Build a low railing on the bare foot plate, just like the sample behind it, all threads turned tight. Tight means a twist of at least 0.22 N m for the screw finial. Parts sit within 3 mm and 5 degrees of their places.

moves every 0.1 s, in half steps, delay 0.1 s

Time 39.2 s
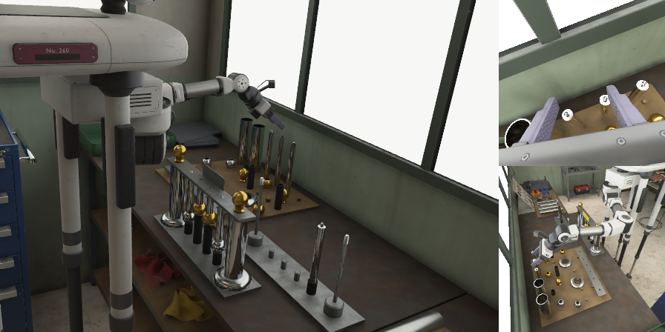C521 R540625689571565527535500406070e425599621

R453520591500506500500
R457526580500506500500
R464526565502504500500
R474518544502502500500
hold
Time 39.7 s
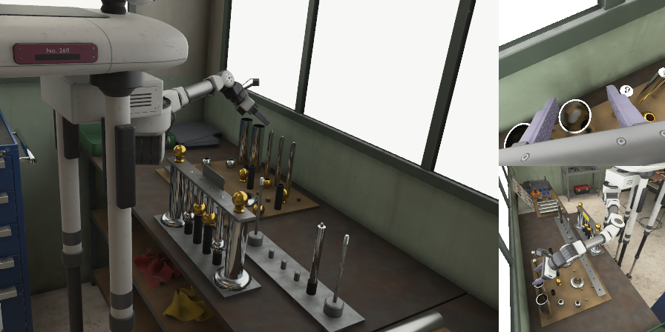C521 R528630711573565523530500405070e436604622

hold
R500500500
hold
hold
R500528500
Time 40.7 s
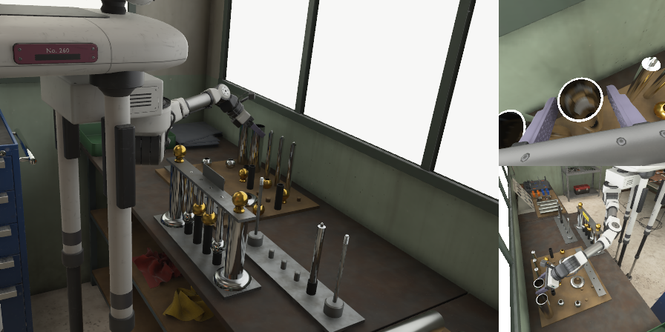C521 R526644714573565523530500404070e438611622

R500518500
R498508500
R500500500
hold
R500498500500502500460
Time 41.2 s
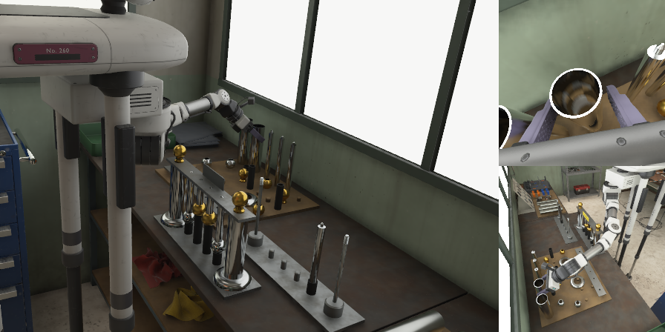C521 R526648714573565523530501405070e438613622

R500500500500500500460
R500500500500500500460
hold
R500500500500500500460
R500500500500500500490
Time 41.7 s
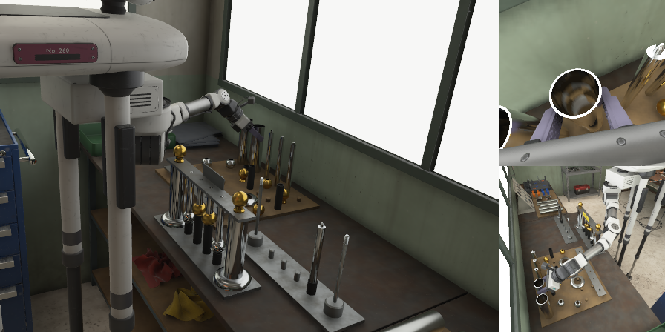C521 R526648714573565523529501404050e438613622

R500496500500500500490
R500478500500500500490
R500452500
R500412500
R498384500500502498500
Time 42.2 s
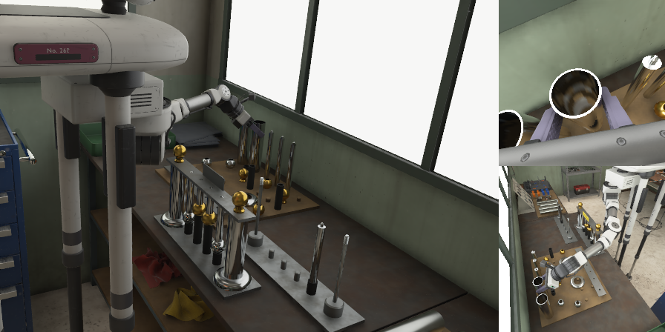C521 R526642714573565523529500404050e438611622

R500366500
R500360498
R506358491
R514362480500502500500
R531378455
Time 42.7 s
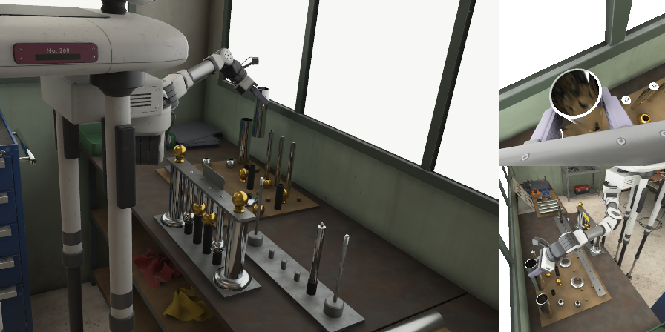C521 R527607713573565522528500404050e441593622

R547394431502502498500
R557418411502502498500
R563436400
R567464388500502500500
R567484380500504500500
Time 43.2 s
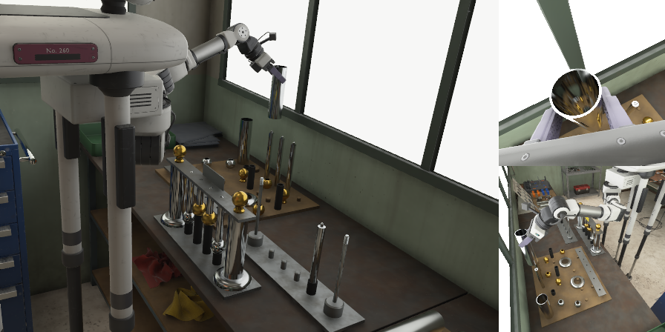C521 R541584691574564521527501404050e438580620

R563494377
R562494375
R558496372500502500500
R556494370500504500500
R552494371
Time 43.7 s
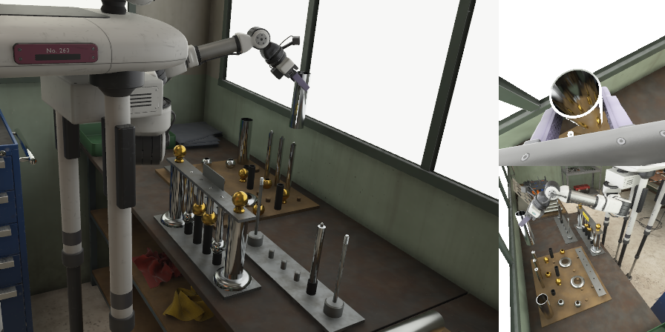C521 R558583658574564520525501403050e433574618

R548496371
R543496368498502500500e521482496
R541494365498504500500e531506506
R537494366e538504505
R531496376500502498500e540496501
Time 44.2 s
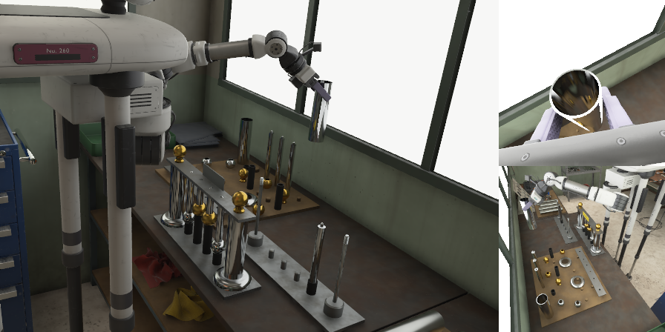C521 R570582623575564517522500403050e437568617

R517496420e526498501
R505496470
hold
hold
hold
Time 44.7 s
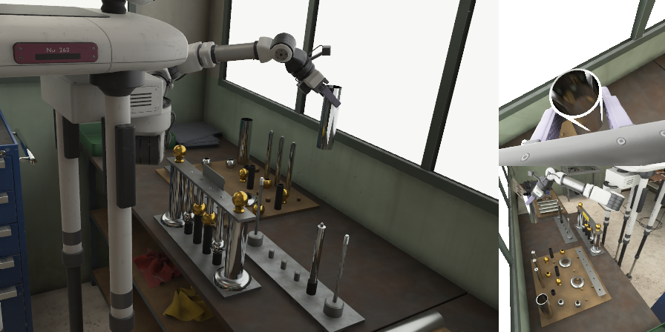C521 R574582609575564517522500402050e443568617

hold
hold
R498496502
R498496500
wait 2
R509496443e526508503
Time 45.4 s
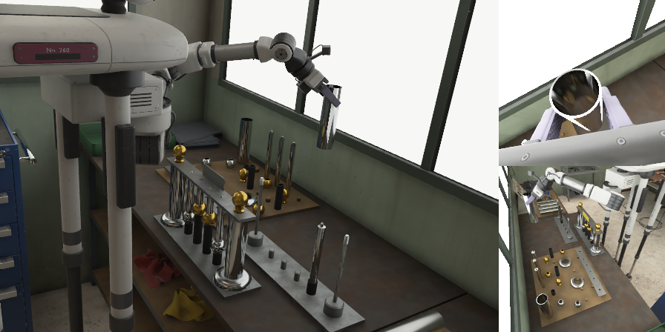C521 R574581609575564517522500402050e443568617

R519496386500502500500e551498497
R522496356e572498495
R518494359500502500500e573492491
R512494360e583500489
R508494359500504498500e587494479
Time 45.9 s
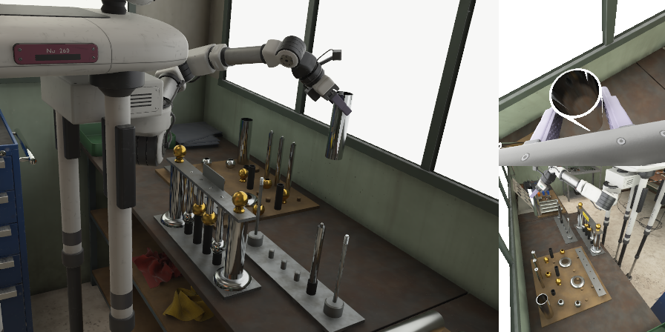C521 R577581583575564516521500402050e456567616

R506496359e594500475
R501496360e600498465
R497496361500502500500e608504457
R493496360500504500500e604494444
R489496360e606496434
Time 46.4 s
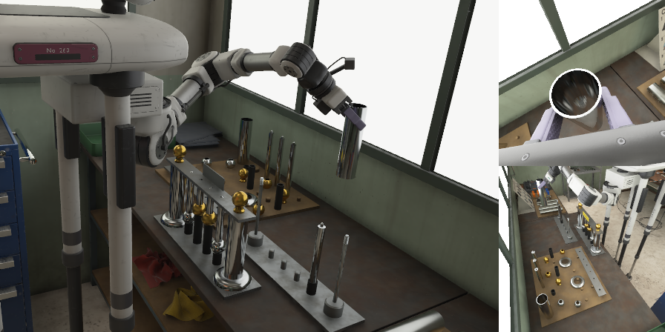C521 R578580546576564515519500402050e482567608

R487494361e595484424
R483496363498502500500
R480500366500502500500
R476524374e569484411
R477554390500504500500e576526420
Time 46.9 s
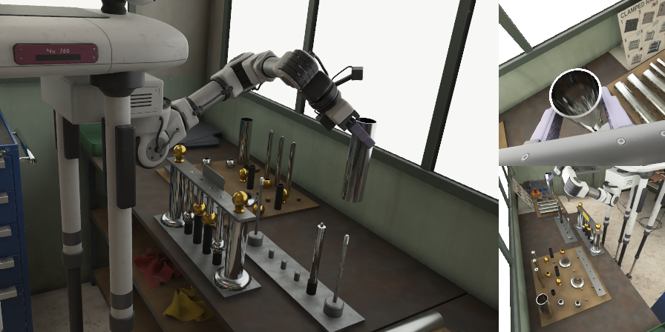C521 R574580509576564513517499402050e505561587

R486594432e559552456
R495622473
R498636498
R498634502500500500500e514542503
R496622499e513532498
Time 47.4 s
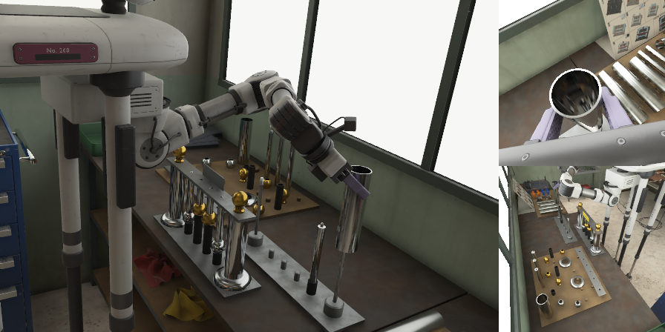C521 R572606493576564512516499401050e518572577

R496606499
R498584502
R498564502
R498534502
R498510500
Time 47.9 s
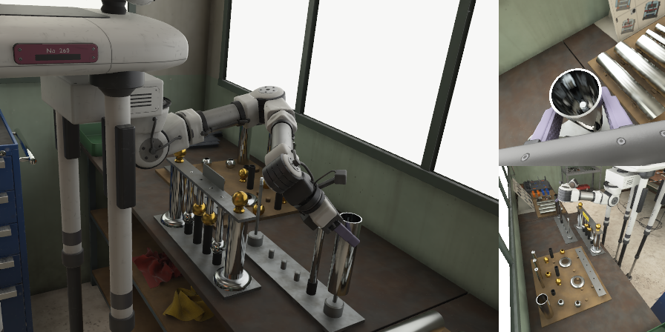C521 R572633493576563512516499401050e522581576

hold
hold
R500514500
R500530500
R498534500
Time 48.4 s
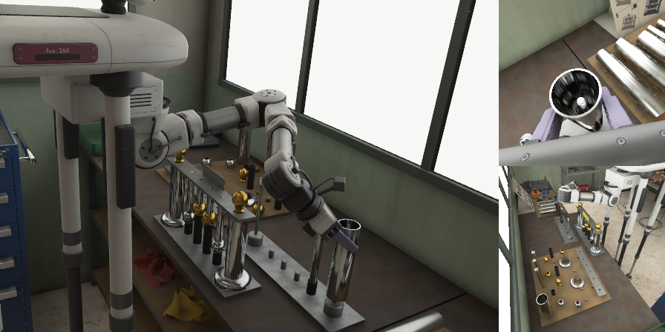C521 R572637493576564512516499401050e522583576

R498528500
R498528500
R500528500
R500526500
R498522500
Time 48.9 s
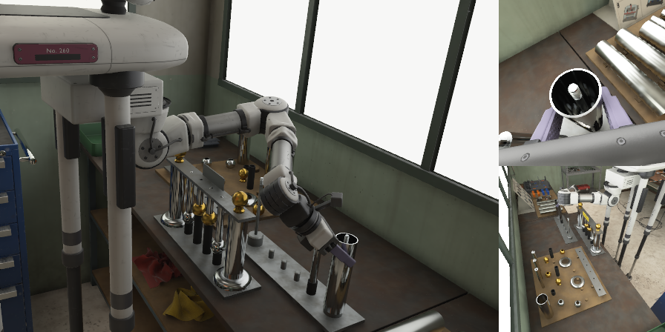C521 R572645493576564512516500401050e524588575

R498512500
hold
hold
R500502500500500502540
R500502500500500502540
R500502500500500500540
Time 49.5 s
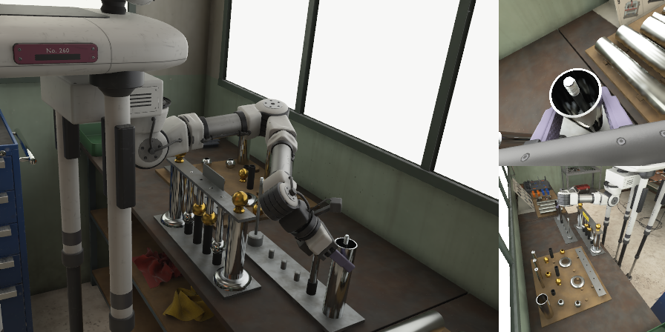C521 R572648493576564512516500401050e524589575

R500502500500500500540
R500502500500500500540
R500500500500500500536
hold
hold
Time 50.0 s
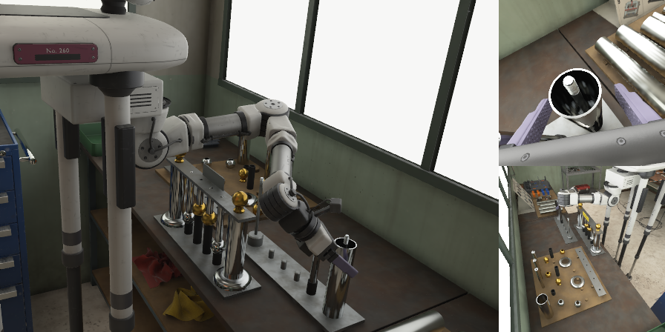C521 R572648493576564512516500401090e524590575

hold
hold
hold
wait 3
R500494500
R500462500e495476503
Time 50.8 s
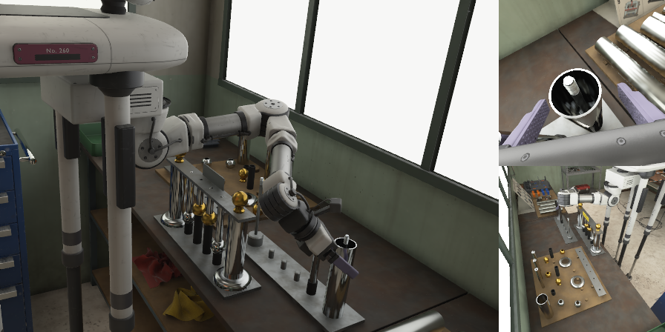C521 R572648493576564512516500401098e524590575

R500428502e488456508
R501406504e482444511
R504400513e476448518
R512410537
R518432566500498500500
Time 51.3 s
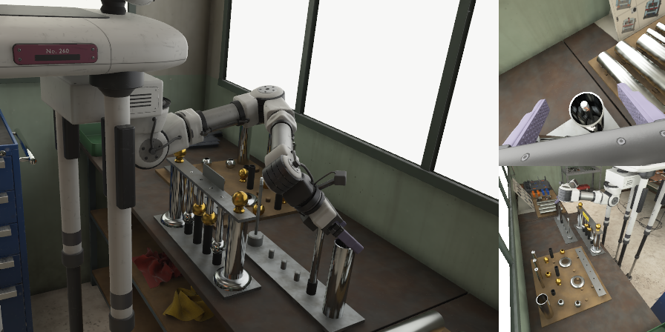C521 R572629494576564512516500401098e521579577

R520472589500496500500
R522504600
R520522603500498500500
R515526604500498500500
R509528603500498500500
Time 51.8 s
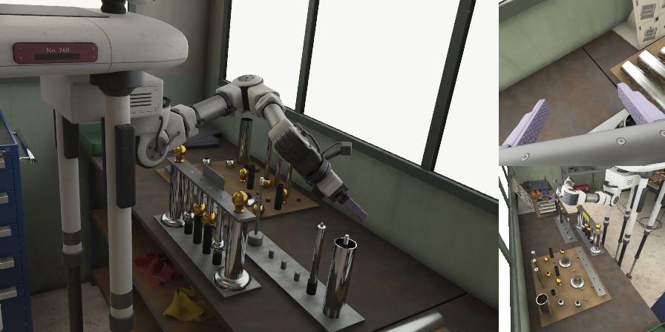C521 R577623517576564514518500402098e506578596

R507530605500498500500
R503530604500498500500e418520558
R499528606500496500500e418516550
R491528604e412516547
R487528603500498500500e411518541
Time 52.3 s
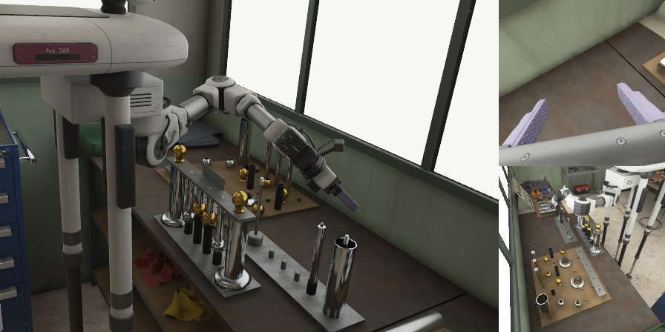C521 R579631545575564515520500402098e485584612

R481528602500498500500e410520534
R477528602500498500500e407518530
R471530600500498500500e406516523
R467528600500496500500e410512516
R462528597e406510511
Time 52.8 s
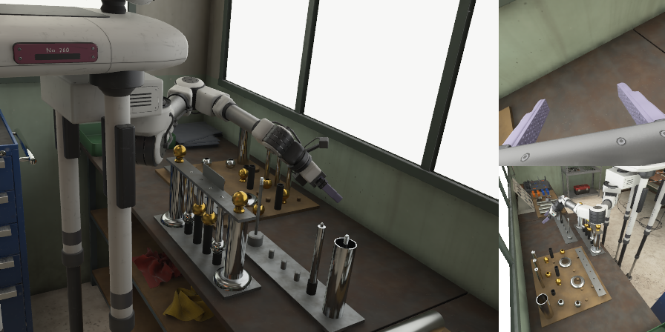C521 R573638572575564517522500402098e460589621

R456528596500498500500e406510505
R450528593500498500500e404508501
R445528588e407504495
R440530585500498500500e408498489
R438528584500496500500e415496484
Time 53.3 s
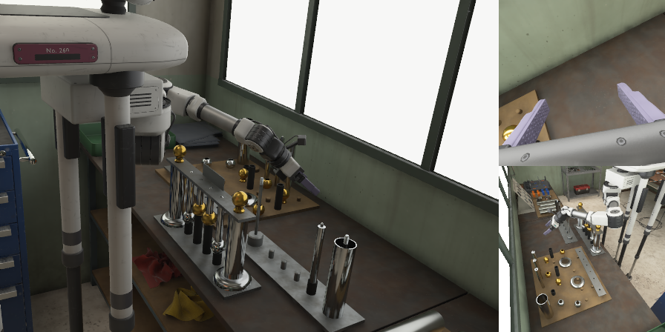C521 R561646598575564518524500403098e435591622

R434528581e416494481
R431530577e421490477
R426534572500498500500e425492474
R425540567500496500500e434494474
R425544566
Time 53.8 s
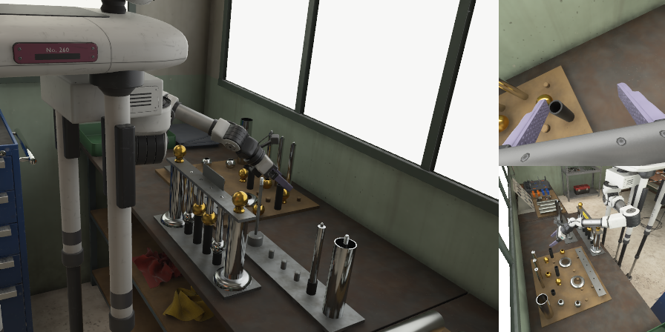C521 R543654619574564520526500403098e413589616

R423544563
R422544557500498500500
R425540553e464484477
R435534543500498502500e475480481
R449528533500498502500e484484487
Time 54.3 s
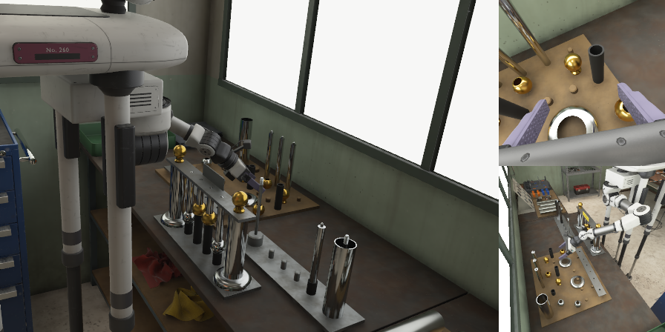C521 R523665635574564521527500404098e399587609

R472516519e489492492
R491504506e498496498
Re500500500
Re498500500
Re498500500
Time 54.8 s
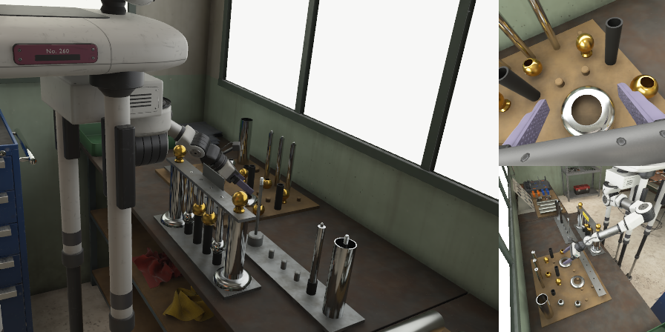C521 R516669640573564522528501404098e397585607

Re500500500
Re500498500
R500500500500500500512
hold
hold
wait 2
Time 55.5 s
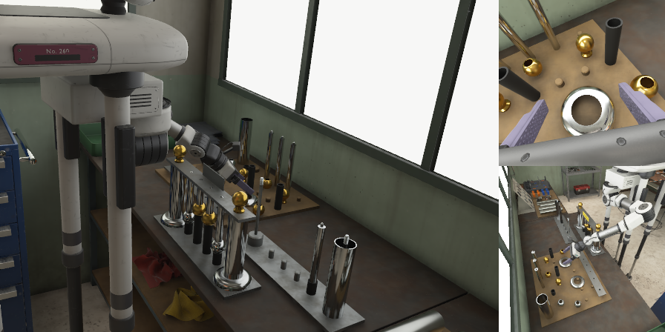C521 R516669640573564522528501404109e397585607

hold
R500504500
R500530500
R498558500
R498560502
R500546500
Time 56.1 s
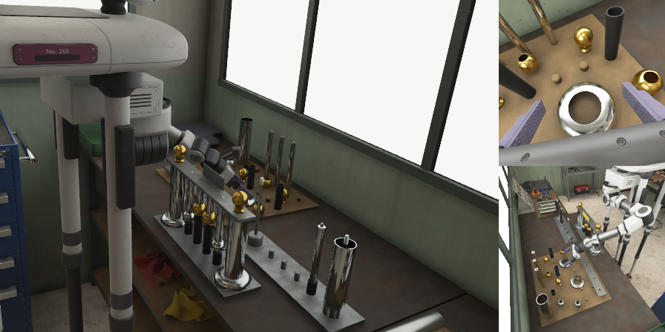C521 R516675640573564522528501404110e396592608

R500524500
hold
hold
R500502500
R500502500500500500493
hold
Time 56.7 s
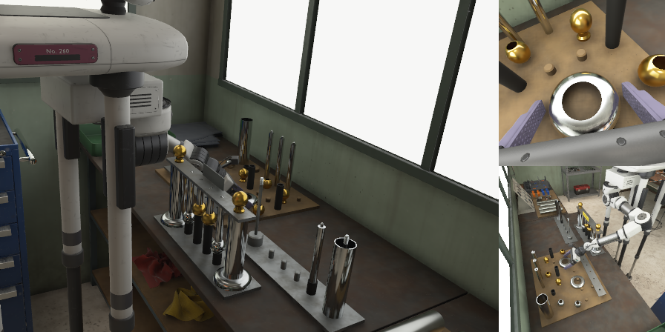C521 R516681640573564522528501404110e395599608

hold
hold
hold
R500502500500500500493
hold
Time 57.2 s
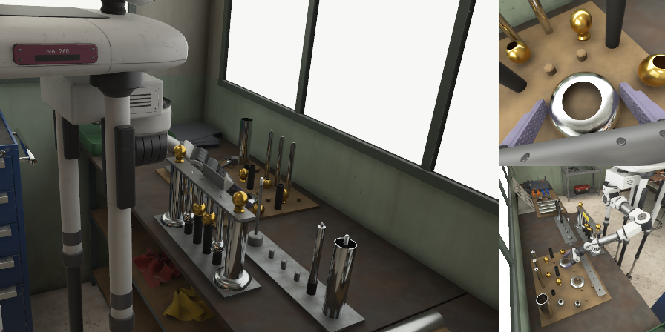C521 R516681640573564522528501404103e395599608

R500502500500500500493
hold
hold
R500498500
R500476500
R504450499
